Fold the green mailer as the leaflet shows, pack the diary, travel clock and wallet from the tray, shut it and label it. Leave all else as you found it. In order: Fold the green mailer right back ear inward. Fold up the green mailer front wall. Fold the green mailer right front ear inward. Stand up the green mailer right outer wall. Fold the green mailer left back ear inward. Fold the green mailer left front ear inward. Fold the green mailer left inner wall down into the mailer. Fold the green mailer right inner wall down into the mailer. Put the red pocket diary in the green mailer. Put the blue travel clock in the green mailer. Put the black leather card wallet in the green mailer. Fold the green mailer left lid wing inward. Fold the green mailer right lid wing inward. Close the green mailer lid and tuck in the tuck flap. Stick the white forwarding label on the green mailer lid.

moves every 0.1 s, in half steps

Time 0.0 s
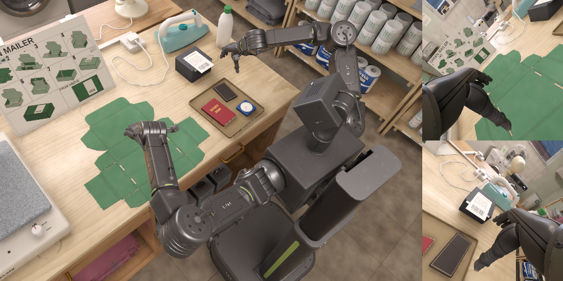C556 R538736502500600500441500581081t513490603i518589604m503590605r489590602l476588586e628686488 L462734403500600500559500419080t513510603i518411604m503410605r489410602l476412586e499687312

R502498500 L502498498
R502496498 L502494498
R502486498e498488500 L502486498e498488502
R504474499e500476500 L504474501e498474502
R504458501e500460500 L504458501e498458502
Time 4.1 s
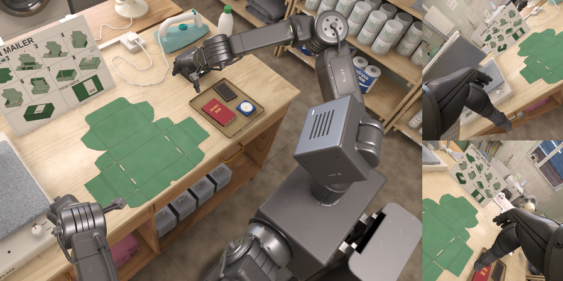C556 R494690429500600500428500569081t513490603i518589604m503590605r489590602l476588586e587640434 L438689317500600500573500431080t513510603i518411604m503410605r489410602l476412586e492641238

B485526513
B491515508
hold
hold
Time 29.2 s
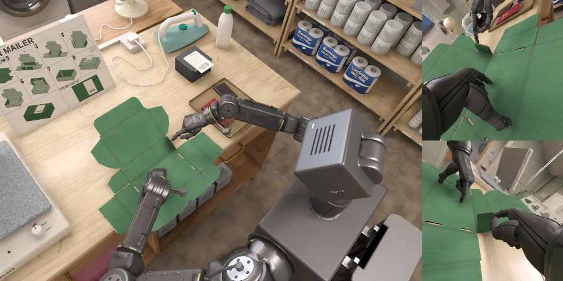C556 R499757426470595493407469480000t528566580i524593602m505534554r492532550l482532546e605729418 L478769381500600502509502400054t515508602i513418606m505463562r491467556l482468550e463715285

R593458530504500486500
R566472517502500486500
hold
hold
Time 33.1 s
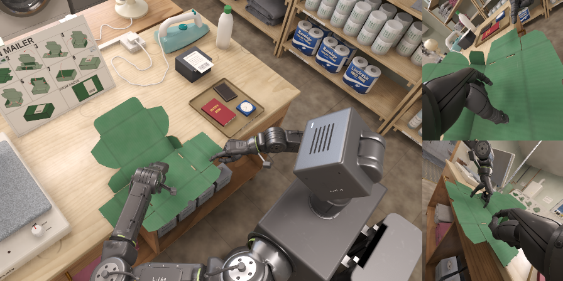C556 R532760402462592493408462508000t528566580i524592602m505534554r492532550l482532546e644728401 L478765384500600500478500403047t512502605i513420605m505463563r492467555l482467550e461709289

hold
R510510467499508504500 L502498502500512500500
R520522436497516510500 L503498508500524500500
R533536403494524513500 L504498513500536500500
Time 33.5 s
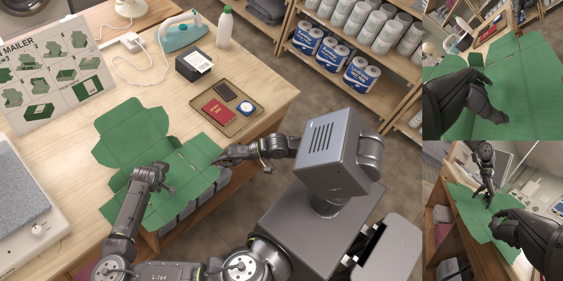C556 R533762397459591494409460513000t528566580i524592602m505534554r492532550l482532546e646731395 L479765385500600500471500404048t512502605i513420605m505463563r492467555l482467550e461709290

R538546390494528517500 L502500514500544500500
R531564397496526518500 L502500516500548500500
R519580416500520518500 L502502516502548500500
R496592449502512516500 L502508514502540500500
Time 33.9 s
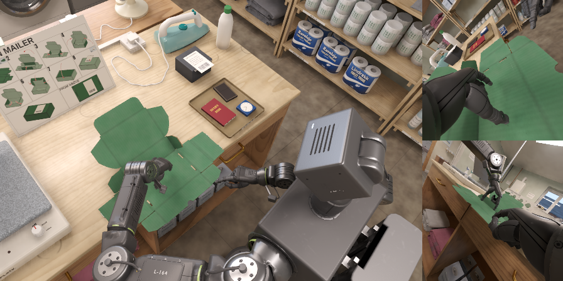C556 R537772381449586498416451526000t528566580i524592602m505534554r492532550l482532546e652736367 L479765388500600500448500415048t512502605i513420605m505463563r492467555l482467550e461709296

R481590477502506512500 L502518512502532500500
R465568506501502508500 L501528506
R459542523501500504500 L501534504500510500500
R467518524 L502526500
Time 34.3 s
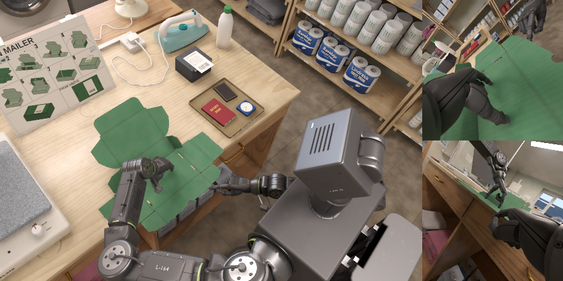C556 R532782382445584500419447526000t528566580i524592602m505534554r492532550l482532546e647740364 L479768389500600501439501421049t513503605i513420605m505463563r492467555l482467550e463711300

R480508514
Li500499500
Lt500498500
R498500504 Lt500497500
hold
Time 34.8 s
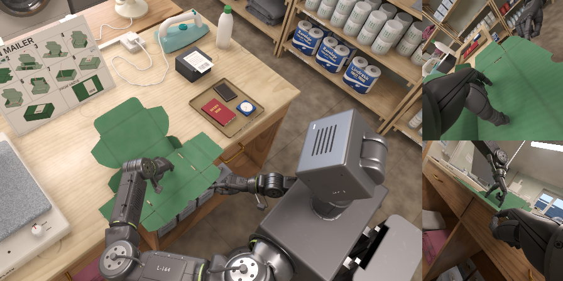C556 R530783383445583500419447526000t528566580i524591602m505534554r492532550l482532546e644742366 L479768389500600501438501421049t513504604i512420605m505463563r492467555l482467550e463711300

R497486506 Li501498500
R495460507500498498500i500502499 Lt500496501
R490438515501494496500
R483426526501486490500
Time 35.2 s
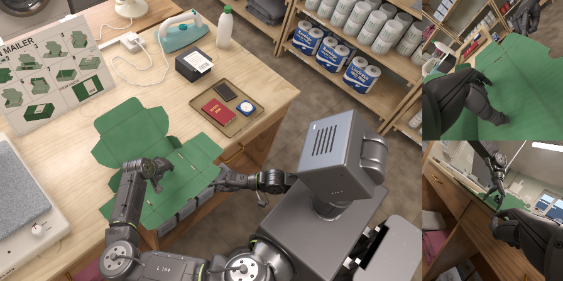C556 R530777384446584499418448524000t528566580i525588603m505534554r492532550l482532546e645741367 L479768389500600501438501421049t512503604i512420605m505463563r492467555l482467550e463711300

R475426537502478486500i499505499 Lt500496501i502498500
R468430548502472482500i499506498
R461440555505466478500i499506498 Lt500495500
R458452563507462477500i499507497
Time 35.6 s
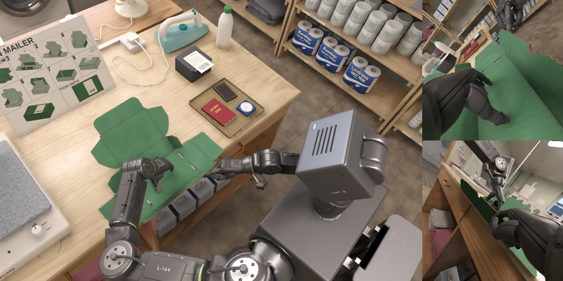C556 R525767390455589494411456510000t528566580i524589603m505534554r492532550l482532546e641739386 L479768389500600501439501421049t513503604i512420606m505463563r492467555l482467550e463711300

R455466565509460475500i499506498e429446658
R457478567511458475500i499507497e424442637
R457488565513458475500 Li502498499
R455496565513458475500 Lt500494501
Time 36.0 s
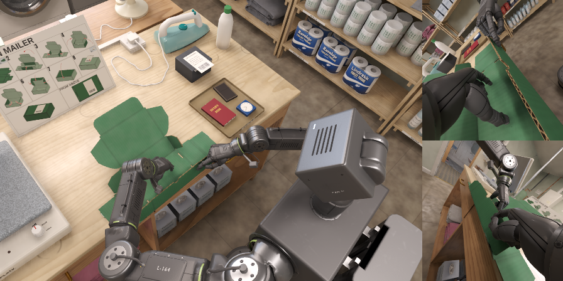C556 R519764400469595491406468486000t528566580i525589603m505534554r492532549l482532546e630731409 L479768389500600501439501421049t513503604i512419605m505463563r492467555l482467550e463711300

R463500554513466479500i498509496
R473500537508478487500i497509496
R501494508505488493500
R533480482505490495500i496506498 Lt499493501
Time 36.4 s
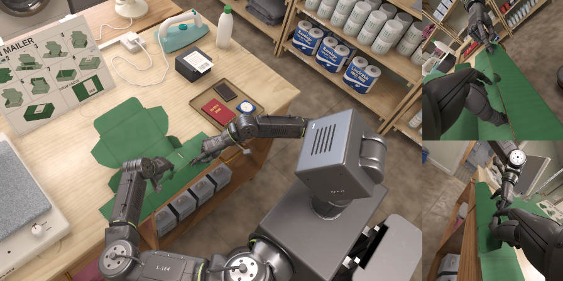C556 R517764405477597492407476472000t528566580i525597599m505534554r492532549l482532546e621727417 L479768389500600500439500421049t513503604i513419605m505463563r492467555l482467550e463711300

R562476470505488493500i496502500 Li502499501
R586478473507486489500i496499501
R598488489506486485500i497499501
R607496502507484481500
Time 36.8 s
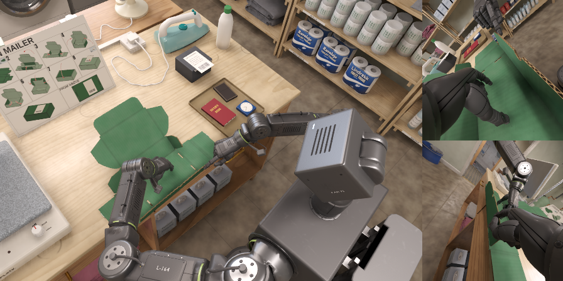C556 R529760401483598494408482464000t528566580i522599600m505534554r492532549l482532546e630720419 L479768389500600501439501421049t513503604i513419605m505463563r492467555l482467550e463711300

R590500510507486481500i499499501 Lt498493502
R560502508i502496501
Ri503496502 Li502499500
Lt499492501
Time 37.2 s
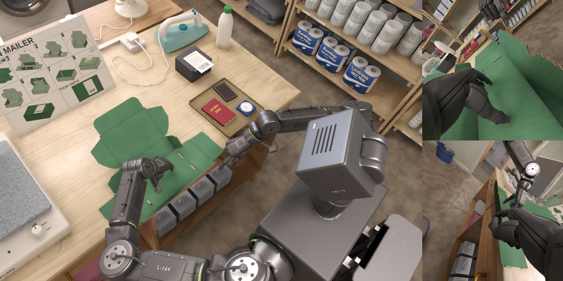C556 R539761402490599496409489459000t528566580i524596601m505534554r492532549l482532546e637711421 L479768389500600500439500421049t513503605i513419606m505463563r492467555l482467550e463711300

Ri501497501
Li501500500
L501520496500502500500t500492501
L504520499500508500500
L508520499500514500500
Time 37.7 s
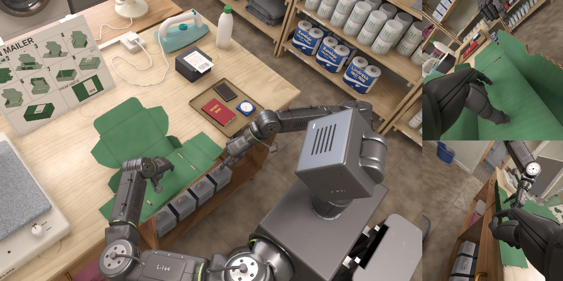C556 R539761402490599496409489459000t528566580i524592602m505534554r492532549l482532546e637711421 L479768389500600500437500422049t514503605i513419605m505463563r492467555l482467550e463711300

L510520499i501501500
Lt500491500
hold
Lt499489501
Li503500501
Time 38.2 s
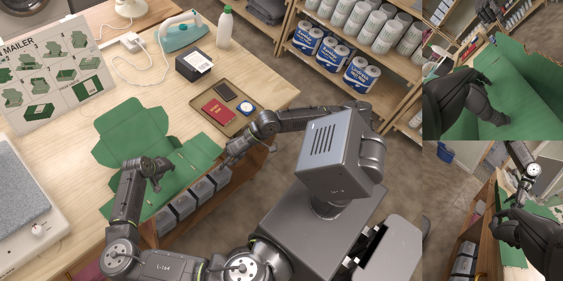C556 R539761402490599496409490459000t528566580i524592602m505534554r492532549l482532546e637711421 L480768389500600501434501425051t514505604i511419605m505463563r492467555l482467550e464711301

Lt500488502i504501501
L506520499498506500500t500487502
L510520499498512500500
L514520498498514500500t500486502
L512520498t500485501
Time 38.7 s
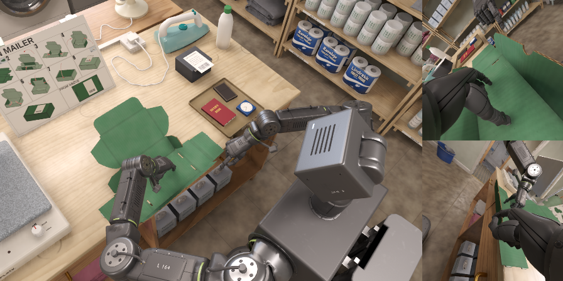C556 R539761402490599496409490459000t528566580i524592602m505534554r492532549l482532546e637711421 L480768390500600501431501427051t515505604i512419605m505463563r492467555l482467550e464711302

hold
Lt500484501i504502501
hold
hold
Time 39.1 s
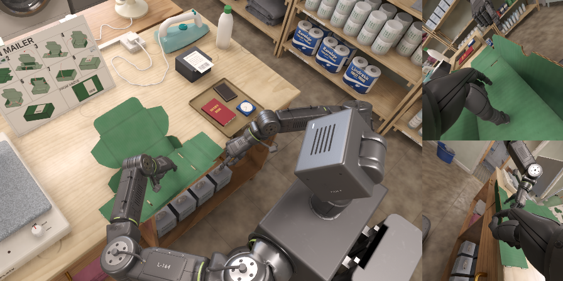C556 R539761402490599496409490459000t528566580i524592602m505534554r492532549l482532546e637711421 L481768390500600500430500429048t514502604i513419605m505463563r492467555l482467550e464711303

L508520497500508500500
L512520498500514500500
hold
hold
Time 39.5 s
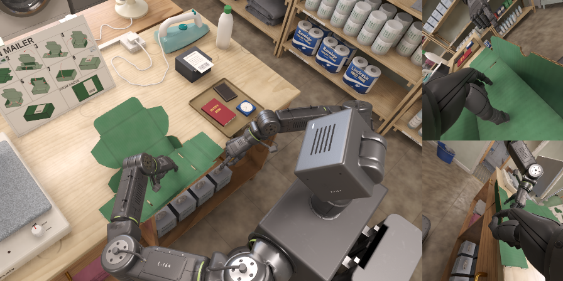C556 R539761402490599496409490459000t528566580i524592602m505534554r492532549l482532546e637711421 L482768390500600501427500432046t515501604i513420606m505463563r492467555l482467550e464711303

Lt500488501i502501500
Lt500489501
L504522497
Lt501491502
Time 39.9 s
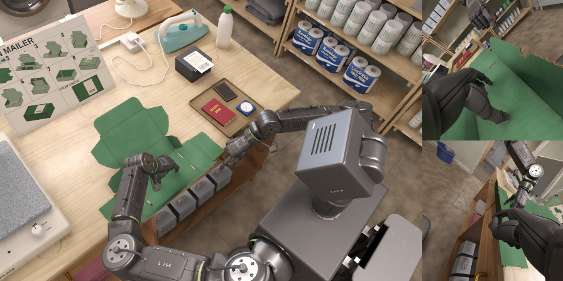C556 R539761402490599496409490459000t528566580i524592602m505534554r492532549l482532546e637711421 L482768390499600500426500433045t514499605i513420605m505463563r492467555l482467550e465711304

R491506509
R474514527500500498500 Lt501492501i501500501
R458514543501496496500 L503522494500502498500t501493501
R445506549501492496500
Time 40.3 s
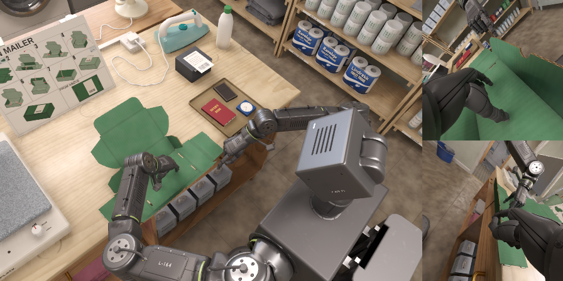C556 R537762405491600496409490459000t528566580i524592602m505534554r492532549l482532546e634714421 L482768390499600501426500433044t514499605i513421606m505463563r492467555l482467550e465711304

R438494546502486498500 Lt502494500i501499500
R431482535502482500500 Lt502495500
R425478519502480500500 Li502498500
R422478498500478500500 Lt502495500
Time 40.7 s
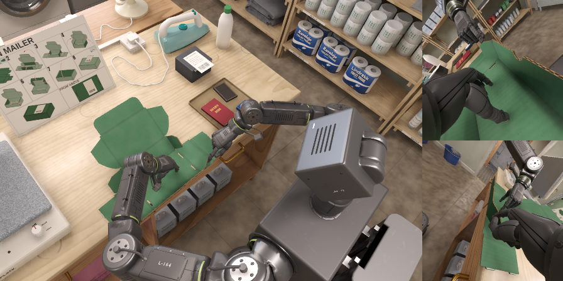C556 R527761412492600496413491451000t528566580i524591603m505534554r492532549l482532546e622719423 L482768390500600501425500434044t514500605i513421606m505463563r492467555l482467550e465711304

R427484474500478500500 Lt502496500i502497499
R435492455500476500500 Li501497499
R451504439502476500500i500503499 Li501496499
R467516429500476500500
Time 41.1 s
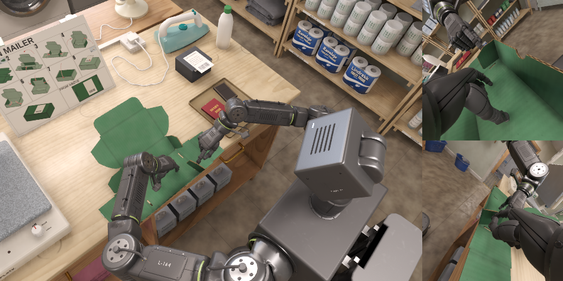C556 R516759407493600495420491440000t528566580i524590603m505534554r492532549l482532546e609723423 L482768390500600501425500434045t515500604i513421605m505463563r492467555l482467550e465711304

R482520437500480500500i500504498 Lt502496501
R492516457 Lt502497501
hold
Li501496499
